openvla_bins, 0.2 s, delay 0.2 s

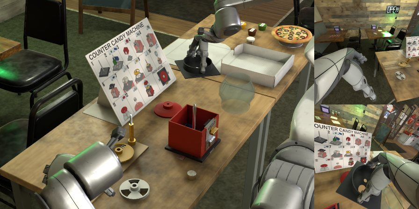R 142 -155 1814, -23 85 48, -27 -53 81, 99, tips 9 -6 134, 25 109 136, 7 110 135, -11 107 131. L -151 161 1050, 22 44 87, 91 22 -34, 104, tips 9 10 133, 25 -112 135, 6 -113 135, -11 -113 131. Base. Camera 1092, 0 -84 -54

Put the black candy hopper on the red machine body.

125 147 97 128 96 108 208 127 128 128 128 128 128 128 128 128 128 128 128 128 128 128 128 128 128 255 128 128 128 128 128 128 128 128 128 128 128 128 128 128 128
